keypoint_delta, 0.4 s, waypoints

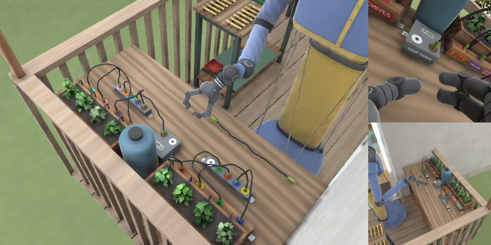R 28 1264 970, -71 59 -39, -69 -47 54, 24, tips 0 -24 159, 15 23 160, -15 22 160. Base. Camera 2195, 0 81 58, 100 0 0

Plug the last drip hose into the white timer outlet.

R525472514549548535529539503t500499501i500500500m500501500 B500500500
